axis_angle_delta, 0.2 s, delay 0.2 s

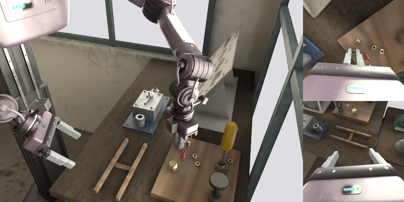R 329 -112 937, 52 44 -73, 64 -77 0, 98. L 528 146 857, 0 0 -100, 91 -41 0, 12. Base. Camera 788 -380 1463, -46 66 -60, 82 58 0

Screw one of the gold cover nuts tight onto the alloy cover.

right position: 0.0 0.0 0.0
left position: -2.6 0.8 3.9; rotation: 0.00 0.00 1.00 12.3; gripper: 0.9
